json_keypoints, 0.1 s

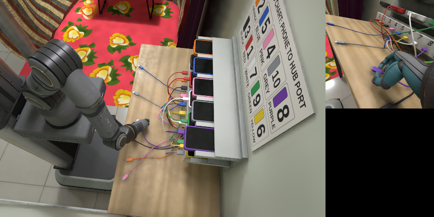R 358 16 11, -18 38 -91, 88 47 3, 3, tips 15 26 90, 15 48 91, 5 36 60. Base. Camera 459 -325 832, -1 46 -89, 99 10 4
{"arm": {"points": [378.9, -30.2, 119.8, 347.4, 10.5, 10.7, 368.1, 21.3, 11.3], "thumb": [15.0, 26.4, 89.7], "index": [15.4, 48.3, 91.3], "middle": [5.5, 36.4, 60.4]}, "base": [0.0, 0.0, 0.000]}

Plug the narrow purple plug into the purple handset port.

{"arm": {"points": [379.0, -30.8, 130.5, 349.0, 10.6, 21.5, 366.7, 20.0, 22.1], "thumb": [15.0, 29.4, 88.7], "index": [15.4, 45.3, 90.3], "middle": [5.5, 36.4, 57.4]}}
